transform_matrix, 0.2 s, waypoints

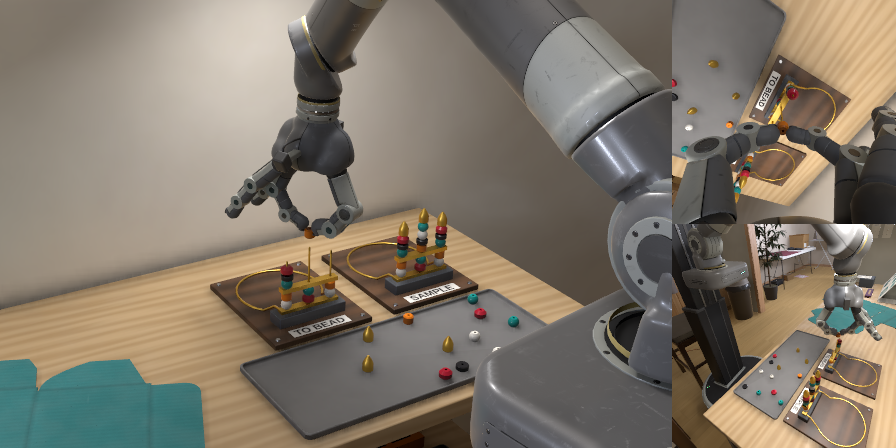R 718 -123 155, 5 2 -100, 95 31 5, 7, tips 0 -18 158, 30 115 164, 0 13 161, -30 115 165. Camera -307 724 782, 68 -60 -42, -65 -76 3
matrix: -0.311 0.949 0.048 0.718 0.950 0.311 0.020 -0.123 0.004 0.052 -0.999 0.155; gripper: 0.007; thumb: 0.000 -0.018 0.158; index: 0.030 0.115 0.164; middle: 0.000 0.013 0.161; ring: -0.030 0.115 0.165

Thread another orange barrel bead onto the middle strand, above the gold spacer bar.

matrix: -0.312 0.949 0.049 0.718 0.950 0.311 0.020 -0.123 0.004 0.052 -0.999 0.143; gripper: 0.000; thumb: 0.000 -0.016 0.157; index: 0.030 0.112 0.167; middle: 0.000 0.010 0.159; ring: -0.030 0.118 0.163
